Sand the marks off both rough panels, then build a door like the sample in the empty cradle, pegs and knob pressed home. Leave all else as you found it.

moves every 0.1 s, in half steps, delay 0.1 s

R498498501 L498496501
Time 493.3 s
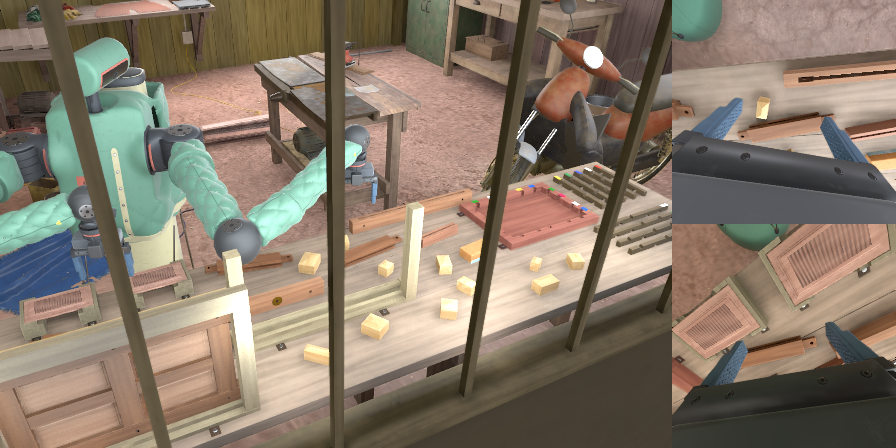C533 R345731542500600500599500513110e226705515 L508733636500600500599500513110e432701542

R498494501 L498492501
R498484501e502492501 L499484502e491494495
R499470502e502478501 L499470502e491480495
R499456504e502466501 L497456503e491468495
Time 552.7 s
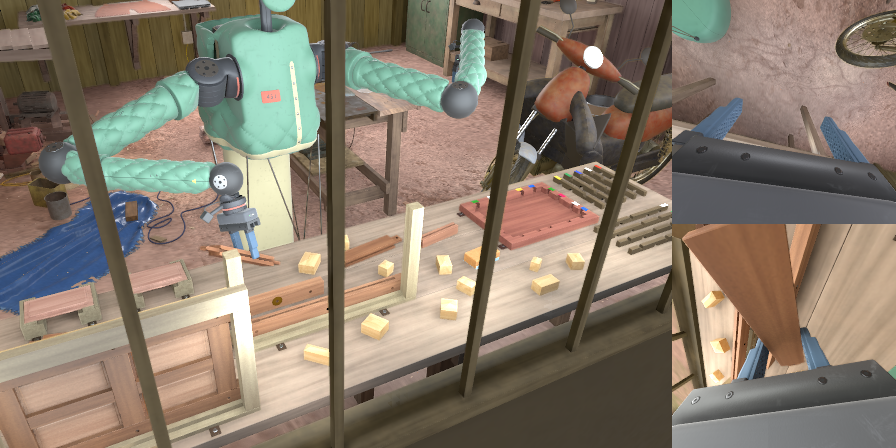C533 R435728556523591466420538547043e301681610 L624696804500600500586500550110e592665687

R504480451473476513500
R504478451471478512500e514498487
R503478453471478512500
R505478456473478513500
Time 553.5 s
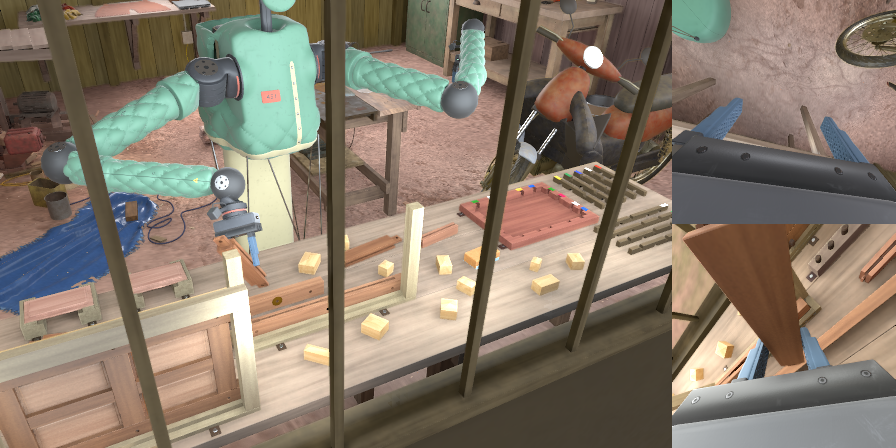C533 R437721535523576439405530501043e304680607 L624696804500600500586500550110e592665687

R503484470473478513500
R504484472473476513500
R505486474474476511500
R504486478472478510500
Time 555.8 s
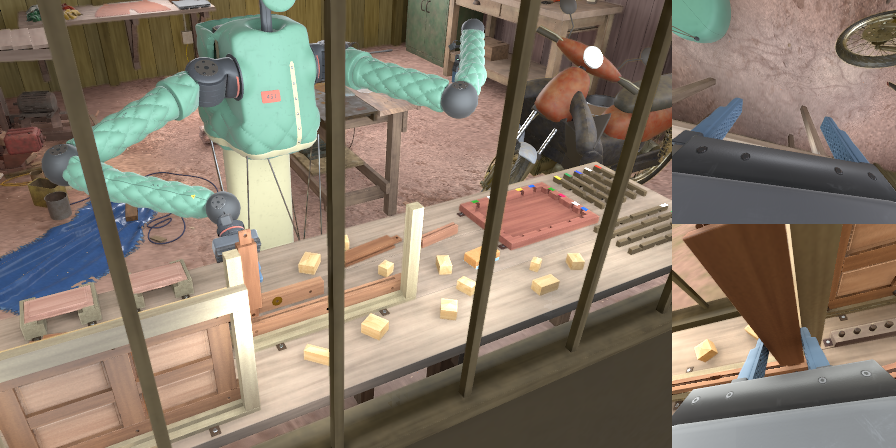C533 R442720519537550422410500457043e304682608 L624696804500600500586500550110e592665687

R500508500
R499508502
R499506502
R499506502
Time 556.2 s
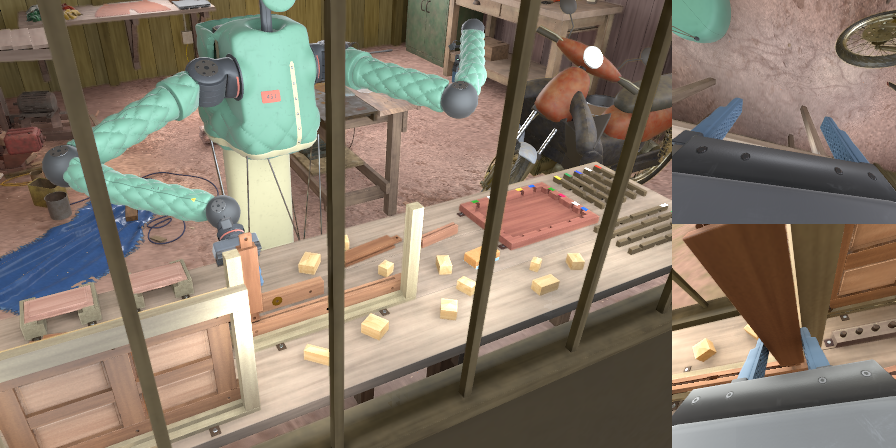C533 R442722518538550422410500456043e304683608 L624696804500600500586500550110e592665687

R499506502
R499510504
R499514502
R500518500
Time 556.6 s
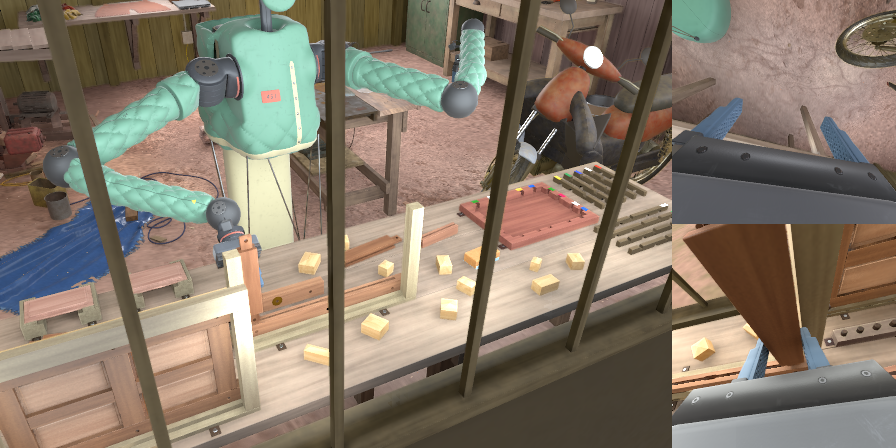C533 R442724518538549422410500456043e304684608 L624696804500600500586500550110e592665687

R500522500
R500522500
R500522500
R499520502
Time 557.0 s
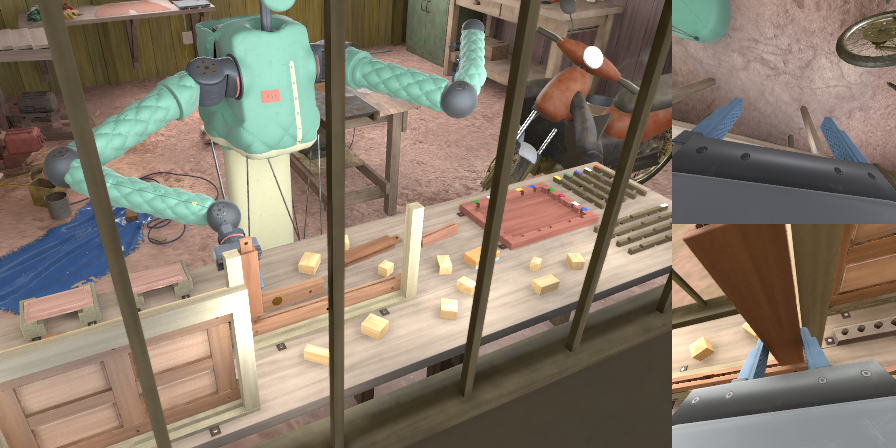C533 R442726518538549422410500457043e304684608 L625697804500600500586500550110e591665687

R499520502
R499520502
R500520500
R500522500
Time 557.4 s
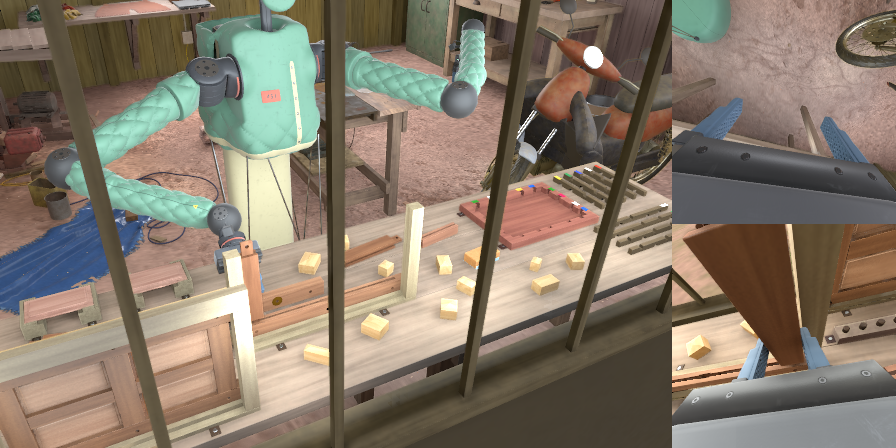C533 R442728518538549421410500456043e304685608 L625697804500600500586500550110e591665687

R499522502
R499522502
R499520502e515508492
R499520502e513504491
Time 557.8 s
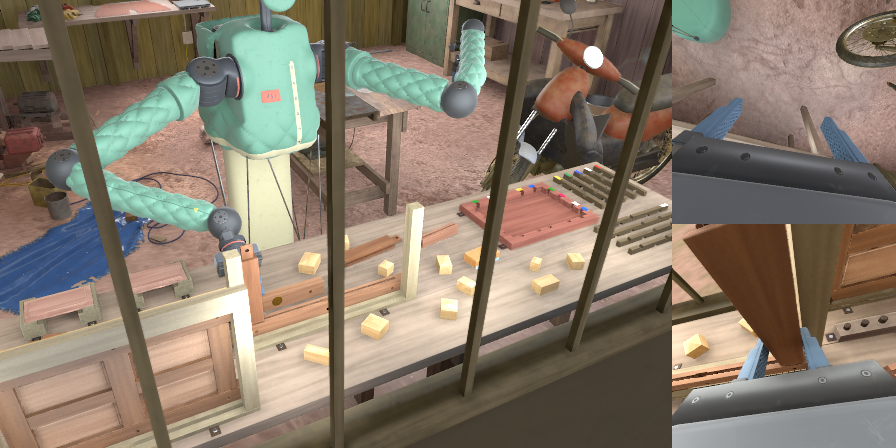C533 R442731518538549421410500457043e305686608 L624697804500600500586500550110e591665687

R500520500
R500524500
R499498502500500500500
R499498502502500501500
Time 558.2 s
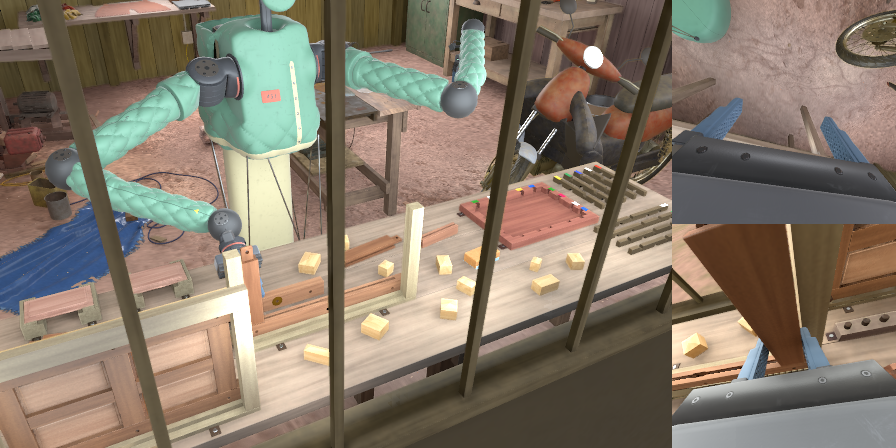C533 R442732518538548421410500457043e305686608 L624697804500600500586500550110e591665687

R500498500
hold
hold
hold
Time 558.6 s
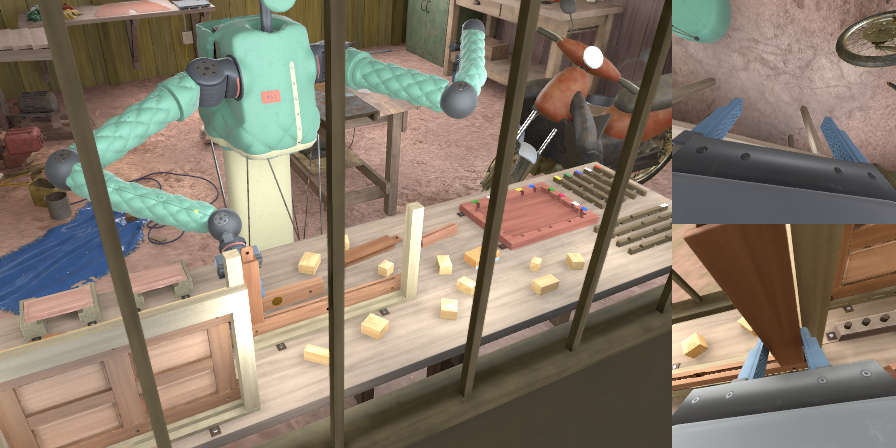C533 R442732518538549422410500456043e305686608 L624696804500600500586500550110e592665687

R501498502500500500517
R501498502502500501500
hold
hold
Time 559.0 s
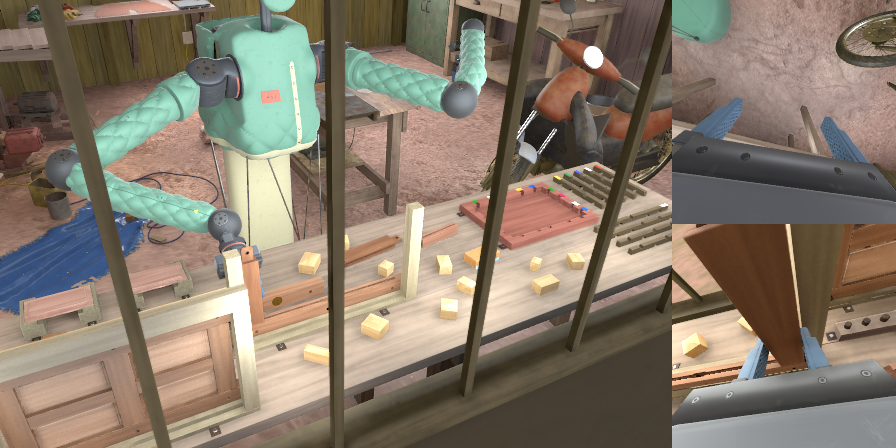C533 R442732518538550422410500456045e305686608 L624696804500600500586500550110e592665687

hold
hold
R494492513
R489488524500502500500
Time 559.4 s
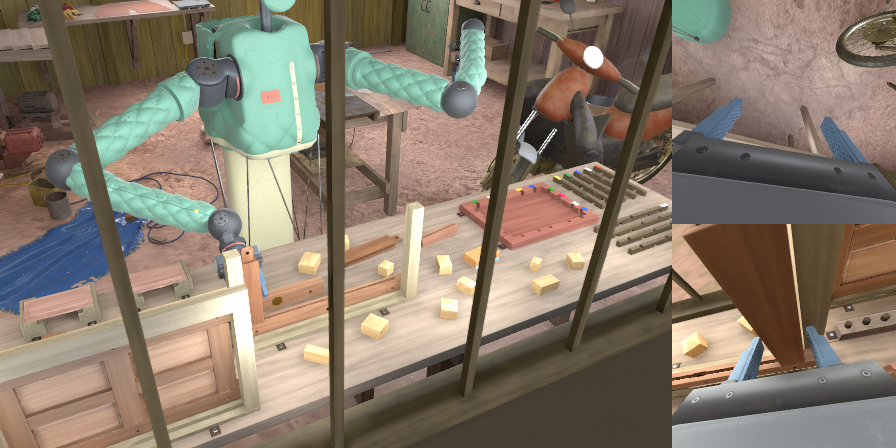C533 R442732518538550422410501456060e305686608 L624696804500600500586500550110e592665687

R481484536502504499500
R476482539507506498500
R474488530512512493500
R477494516518516489497
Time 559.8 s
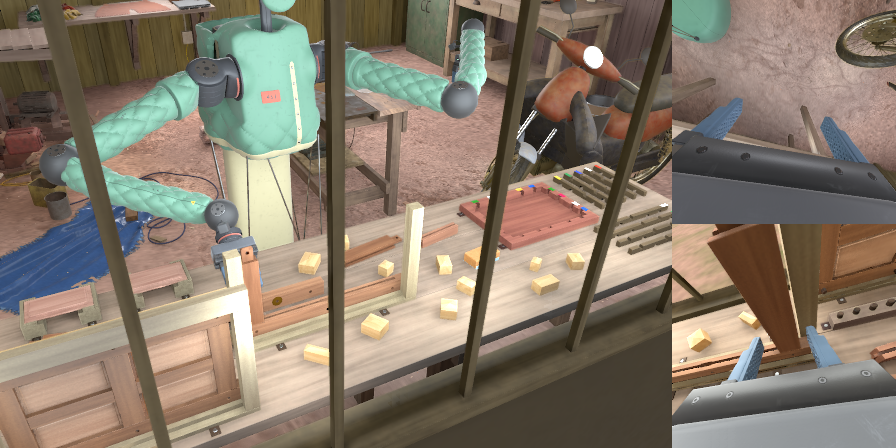C533 R438729525536552423408503460060e301683611 L624696804500600500586500550110e592665687

R471500506522520488500
R468502501526522489500
R463504499526524489500
R457502498525524486500
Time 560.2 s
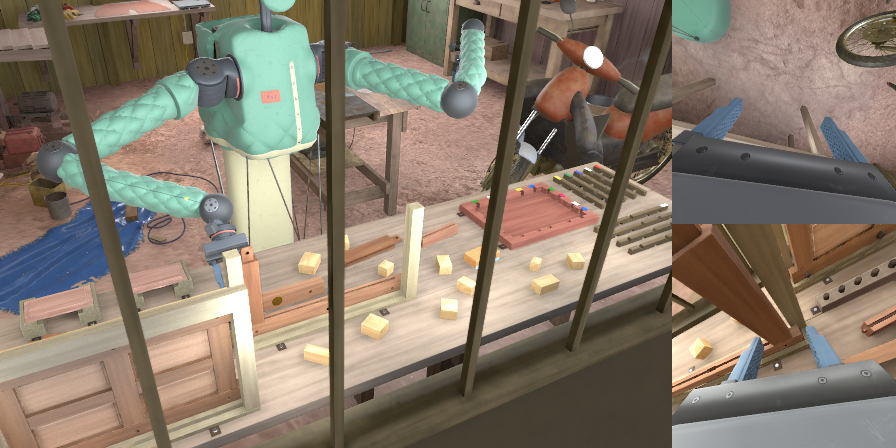C533 R431730526529562428404517476060e298682612 L624696804500600500586500550110e592665687

R453502497525522486500
R447502497527522487500
R444504498525522486500
R439504495524522488500
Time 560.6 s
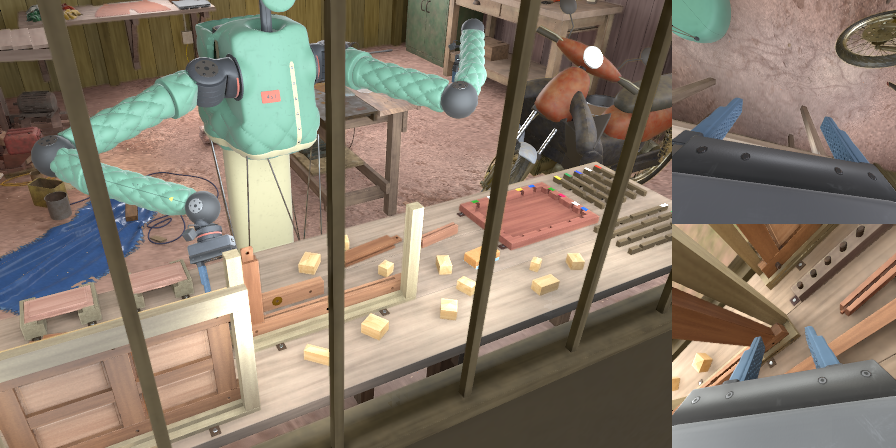C533 R421731525524573436405530498057e294679615 L624696804500600500586500550110e592665687

R437504494524522488500
R435504495527522487500
R428506496527524487500
R430506496524522488500
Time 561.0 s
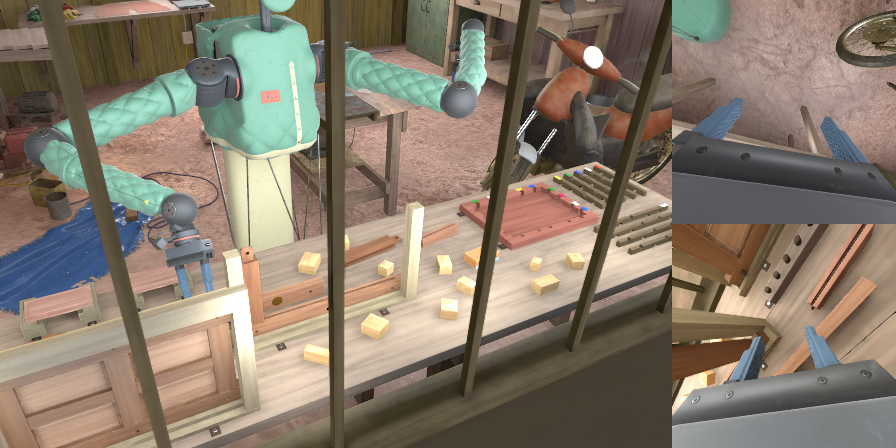C533 R406733523522582447409537520057e289675620 L624696804500600500586500550110e592665687

R424506494524522488500
R423506494527522487500
R421506493527524487500
R421506493525524486500
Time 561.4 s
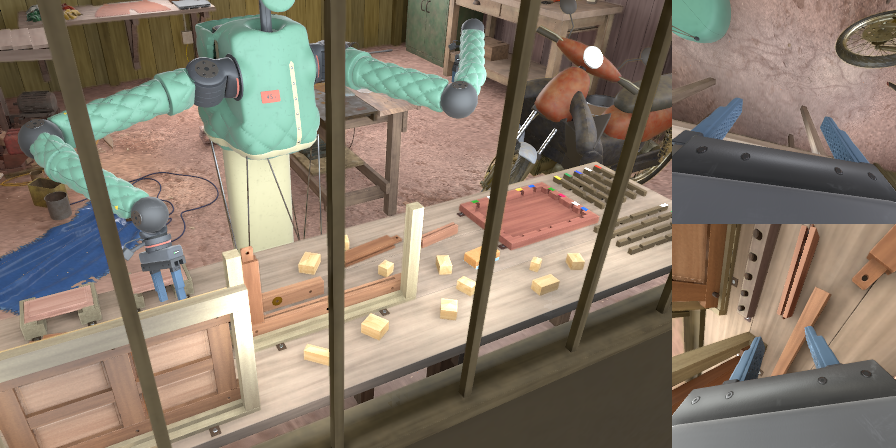C533 R390735521522589460419539542057e283671625 L624696804500600500586500550110e592665687

R421506493524522488500
R416508494524522488500
R416510494525522486500
R421510493525522486500
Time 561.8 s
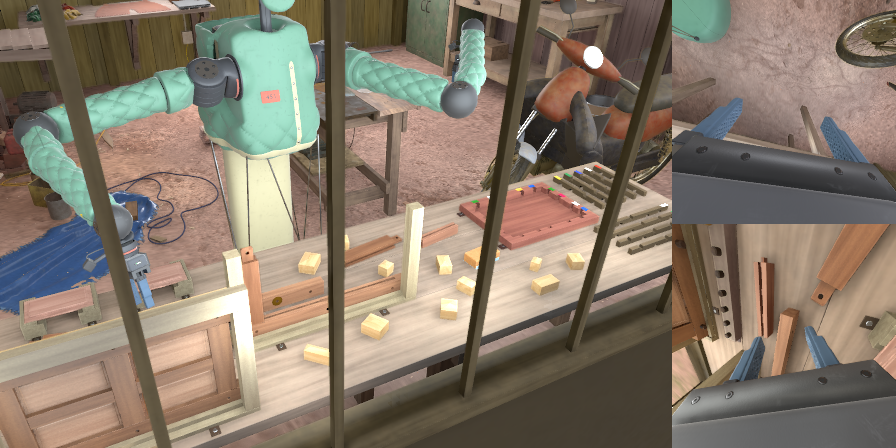C533 R372738520525593473431537563057e278667631 L624696804500600500586500550110e592665687

R419510493526522489500
R421512493526522489500
R419512493525522486500
R421512493525522486500
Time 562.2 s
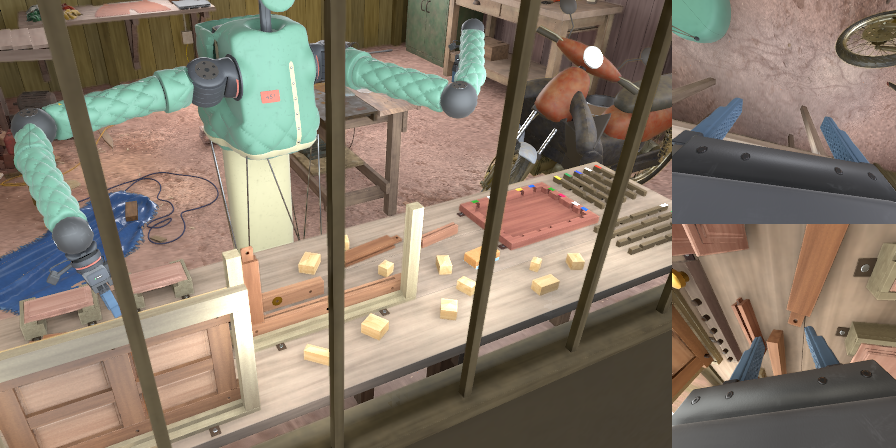C533 R354741517531594487447529580057e276665633 L624696804500600500586500550110e592665687

R421512493524524488500
R424514494524522488500
R426516495524522488500
R429516494524522488500
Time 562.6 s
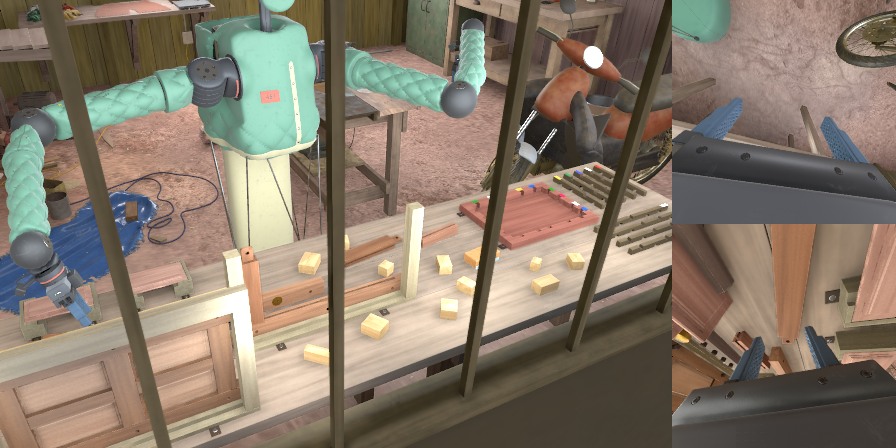C533 R337745515539592499464517592057e276666634 L624696804500600500586500550110e592665687

R435516495524522488500
R441516495522520490500e521518473
R457512498517514492500
R473502498510508495500
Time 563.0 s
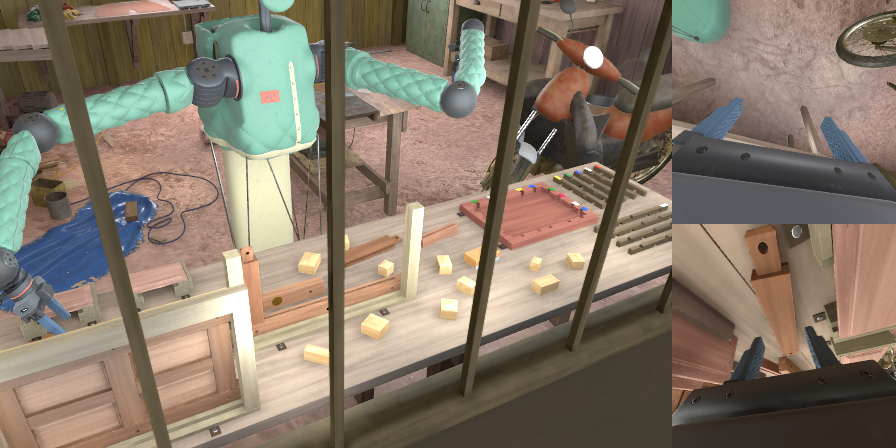C533 R323749514547588507479503598057e277668632 L624696804500600500586500550110e592665687

R487500502505504497500
hold
hold
R513498504
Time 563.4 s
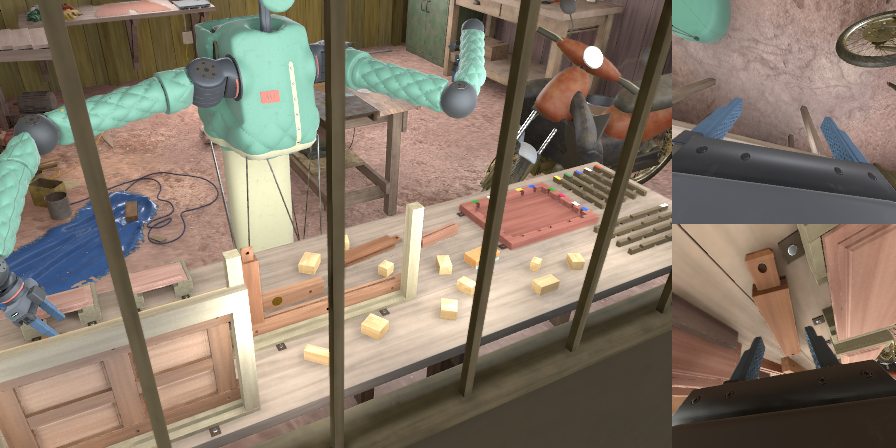C533 R321750513549586509482500598057e278669630 L624696804500600500586500550110e592665688

R526502505
R545506509
R559510511
R563516512
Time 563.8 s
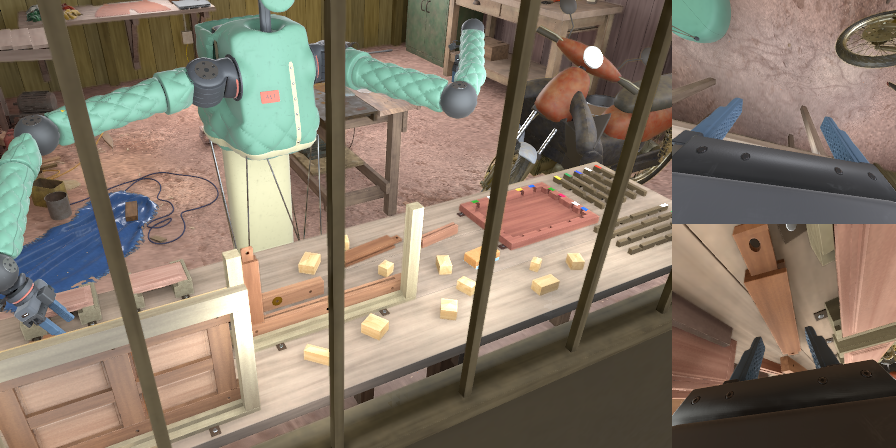C533 R328751514549587509482500598057e279669630 L624696804500600500586500550110e592665687

R552522509
R533530508
R515534505
R503526503
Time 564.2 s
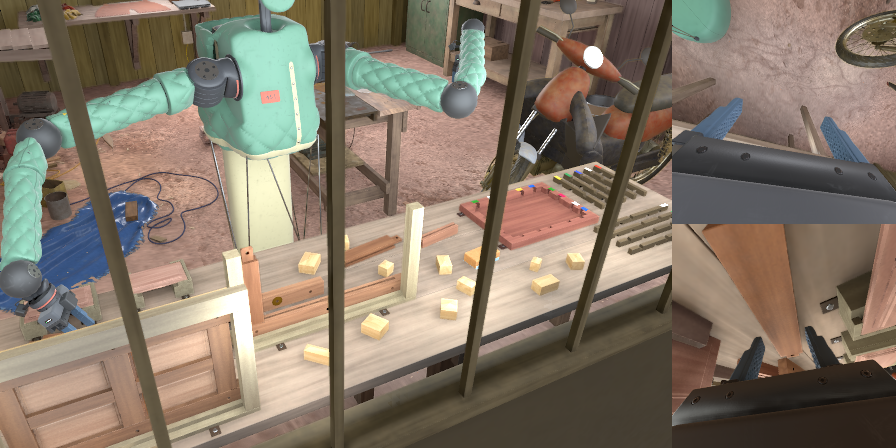C533 R337758516549587509482500598057e280671629 L624696804500600500586500550110e592665687

R501516502
R501504502
hold
R501496504499500502460
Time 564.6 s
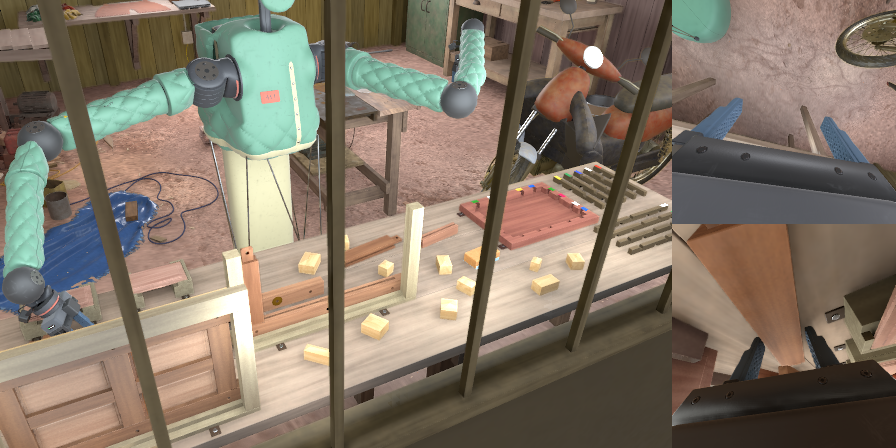C533 R338762516549586509482500598057e281673628 L624696804500600500586500550110e592665687

R501496502499500502460
R501496502500500500460
R501496502500500500460
R499496502500500500490
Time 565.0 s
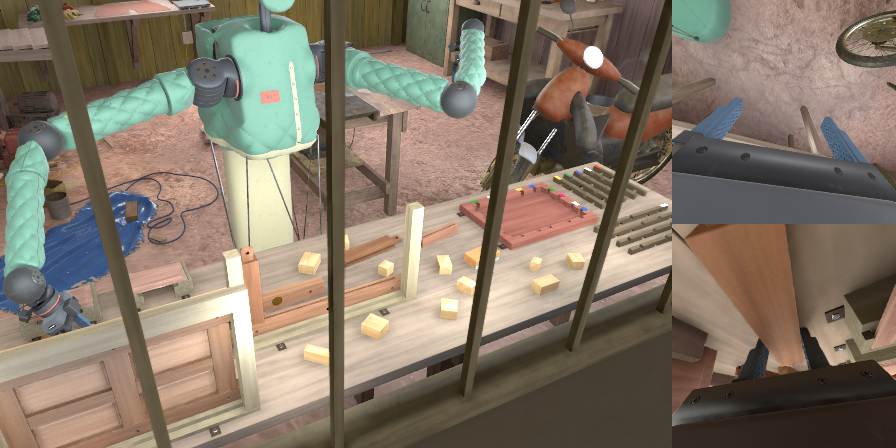C533 R338762516549587509482500598043e281673628 L624696804500600500586500550110e592665687

R499496502500500500490
R501496502500500500490
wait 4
R501486504
R501472504
R501452502
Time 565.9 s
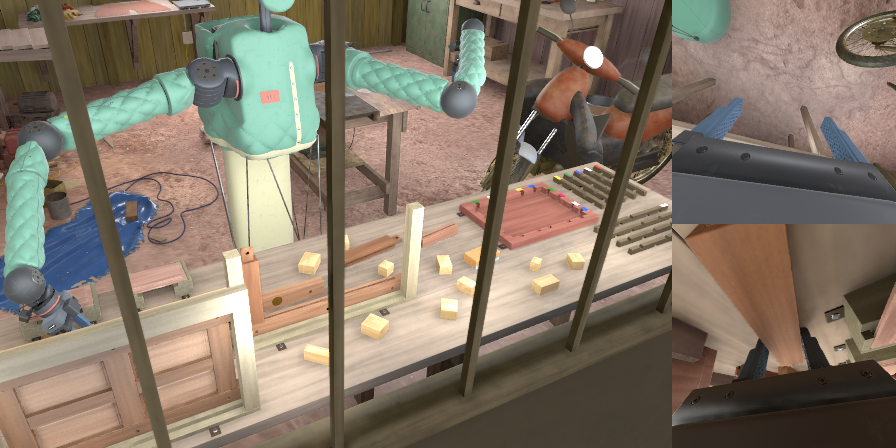C533 R338761516549587509482500598043e281673628 L624696804500600500586500550110e592665687

R507438504498498499500
R522434509493496502500
R542438514488492505500
R565444521485486508500
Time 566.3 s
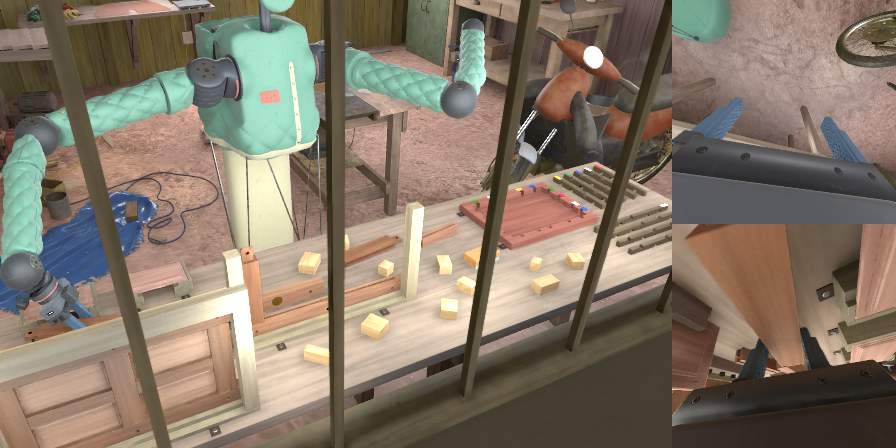C533 R340750516548587508480502598043e279669630 L624696804500600500586500550110e592665688

R581452528480482511500
R589458530478480510500
R593458531478478510500
R593460531478480512500
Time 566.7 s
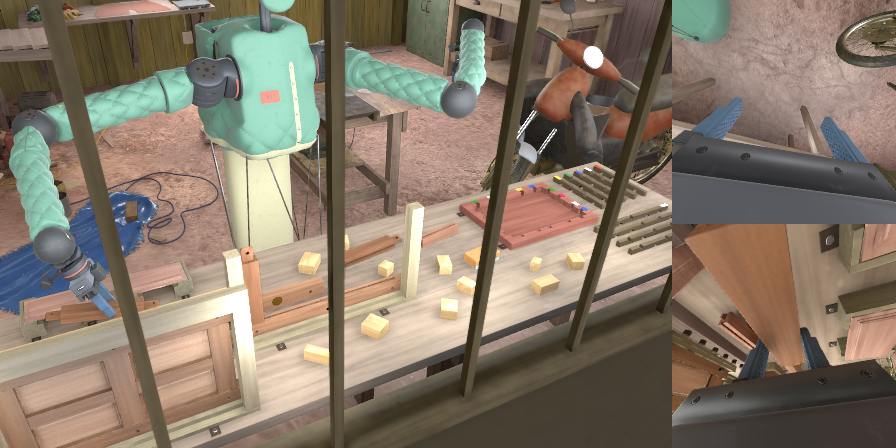C533 R356740522541591501468513594043e277666632 L624696804500600500586500550110e592665687

R595462532476480512500
R592464533476480510500
R592466535478478510500
R594468536478478512500e526512468
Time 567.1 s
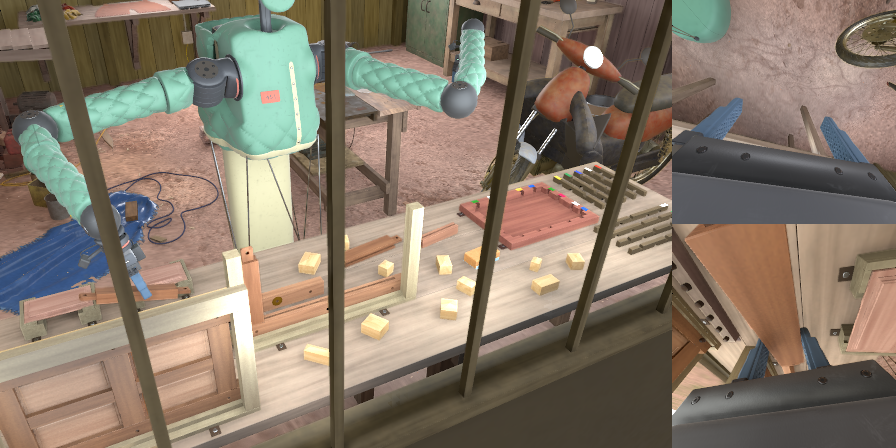C533 R377733528533594490452526584043e278666631 L624696804500600500586500550110e592665687

R598470535476478512500e532512463
R596472535476480512500
R596476536476480512500
R596476536476478512500
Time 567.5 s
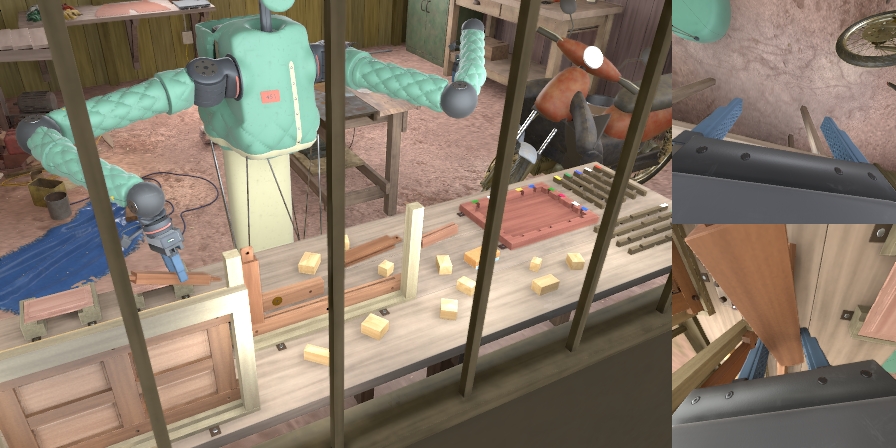C533 R397727535527594479437534570043e283668625 L624696804500600500586500550110e592665687

R596478536476478512500
R596480535476480512500
R598480535476480512500
R600482536476478512500
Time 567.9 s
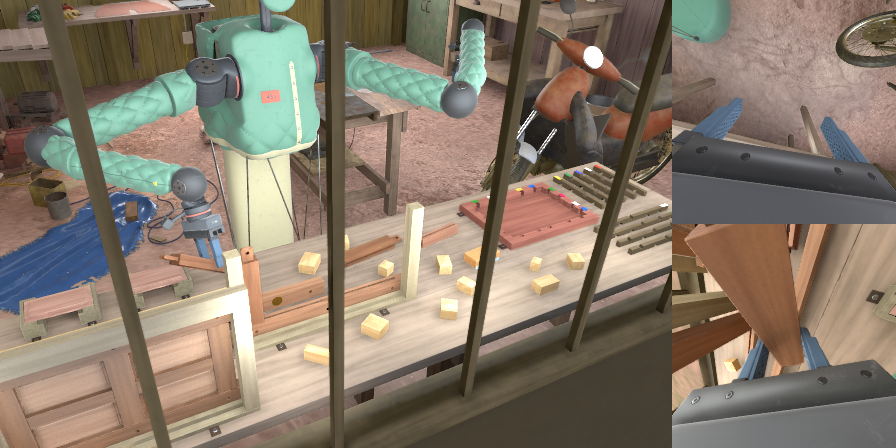C533 R418723542523591466424539552043e291673617 L624696804500600500586500550110e592665687

R598484535476478512500e577526443
R602486534475478514500e582524441
R603484532475478514500
R601488532476478512500
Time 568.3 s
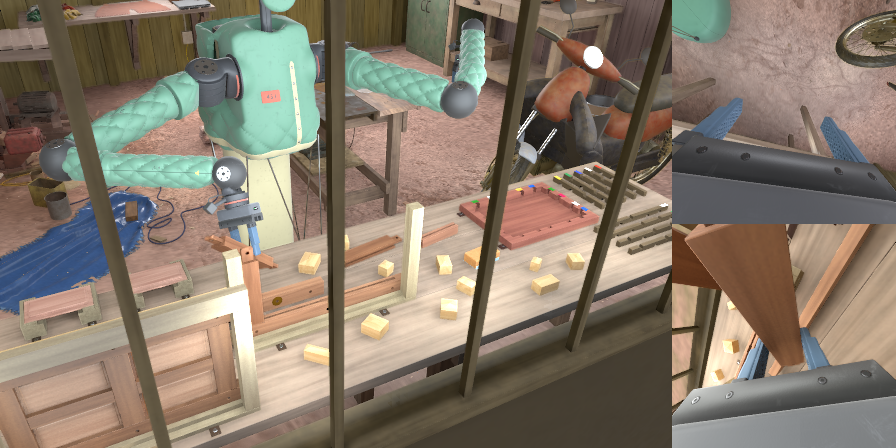C533 R440721549521586453413539531043e306678606 L624696804500600500586500550110e592665687

R602488530476478512500
R604490530476478512500
R602490528476480512500
R603490526476480512500
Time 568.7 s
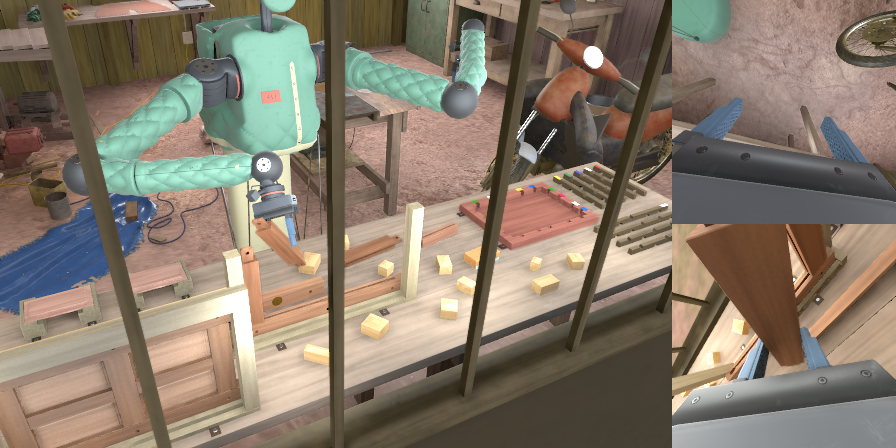C533 R463719556522578442406534510043e324684595 L625697804500600500586500550110e592665687

R605490525476478512500e605512462
R605492525476478512500e608506465
R603492520476478512500
R605492518476478512500
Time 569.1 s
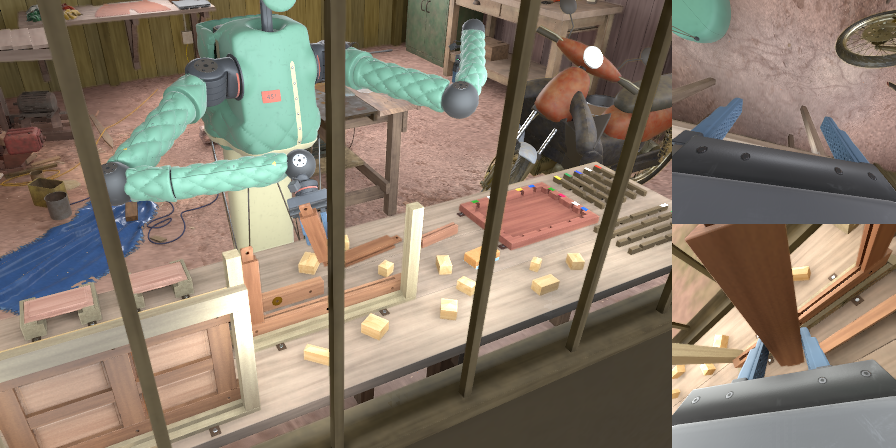C533 R485718560525569432404525489043e346686587 L625697804500600500586500550110e592665687

R606492516476480512500
R606492516476480512500
R605494512476478510500
R600496507479480508500
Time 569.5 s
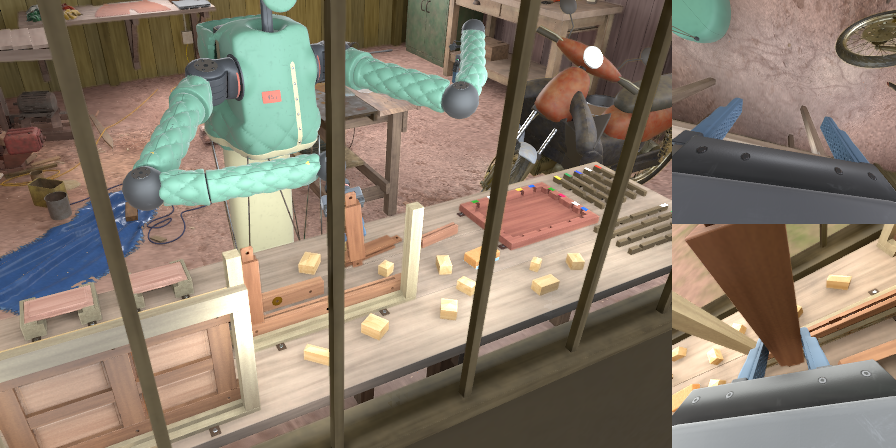C533 R509717564530559425405512471043e368687583 L625697804500600500586500550110e592665688

R585500502481484509500
R562506493486488506500 L496496501
R538512484493492502500
R518514482
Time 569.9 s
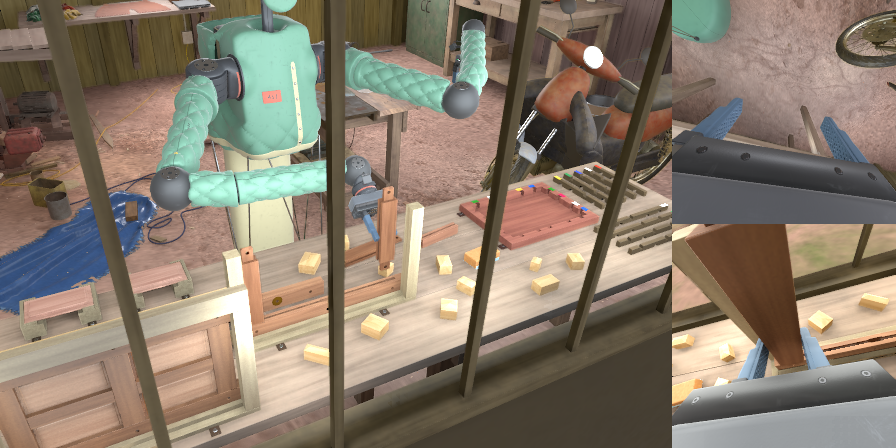C533 R528718564536550421409501458043e385687582 L625697804500600500586500550110e592665687

R506510487
hold
R498498499498500499500
hold
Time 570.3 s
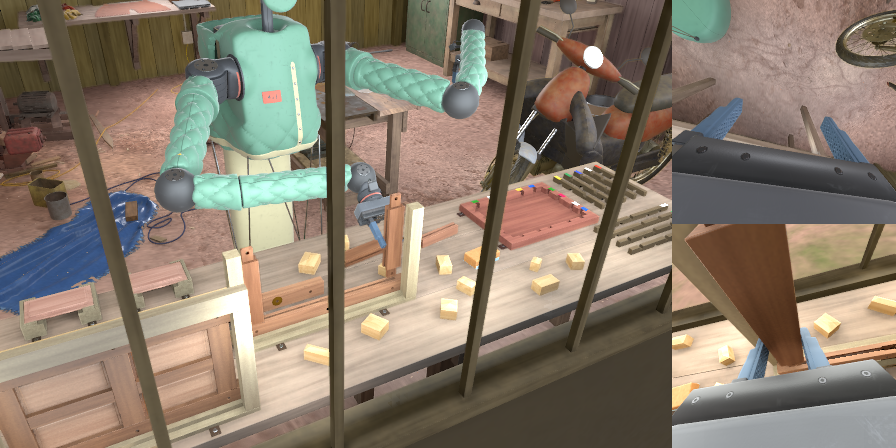C533 R532721561538550422410500457043e386688582 L625697804500600500586500550110e592665687

hold
hold
R496496501
R494496500
R492496500
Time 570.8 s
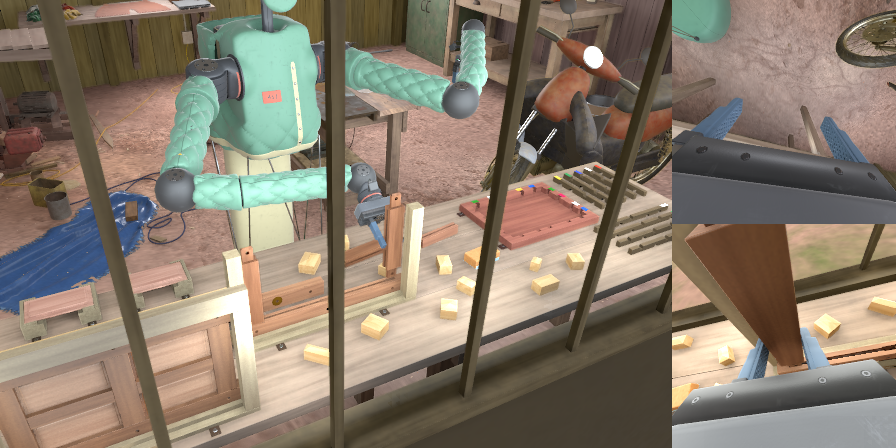C533 R532721561537549421410500457043e386688582 L625697804500600500586500550110e592665687

hold
hold
hold
R498500499
R499504498
